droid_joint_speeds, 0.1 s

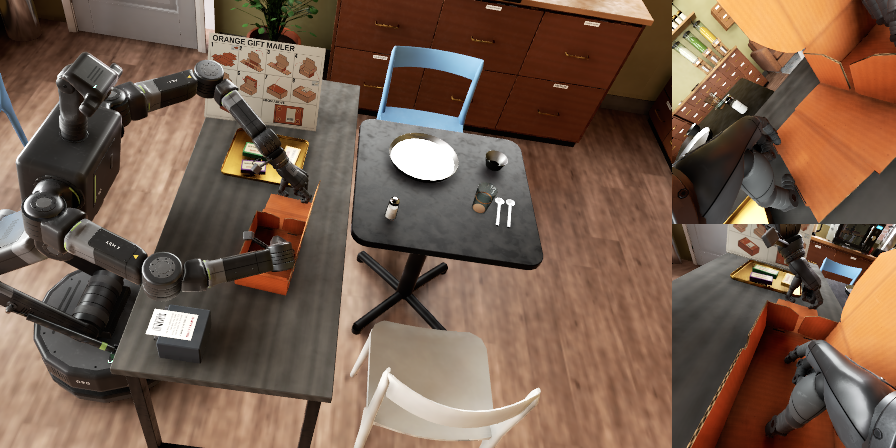R joints 91 19 -84 50 122 -75 -45, 585 -50 16, -35 8 -93, 23 97 -1, 63, tips 8 -9 123, 16 96 126, 6 43 74, -10 40 66, -21 39 60. L joints 99 50 -103 91 64 -39 36, 631 228 -1, 10 -3 -99, -94 33 -10, 30, tips 14 -16 107, 16 -78 108, 6 -44 74, -10 -40 66, -21 -39 59. Torso joints 173. Base. Camera 738 -1106 1385, 2 67 -74, 99 11 13

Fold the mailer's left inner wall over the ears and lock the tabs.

[0.00, 0.00, 0.00, 0.00, 0.00, 0.00, 0.00, 0.50, 0.016, 0.014, 0.001, 0.000, 0.000, 0.000, 0.000, 0.000, 0.000, 0.000, 0.000, 0.000, 0.000, 0.000, 0.000, 0.05, 0.01, 0.02, 0.03, 0.05, -0.06, -0.03, 0.69, 0.000, 0.000, 0.000, 0.000, 0.000, 0.000, 0.000, 0.000, 0.000, 0.000, 0.000, 0.000, 0.000, 0.000, 0.000, 0.000, 0.000, 0.000, 0.00]
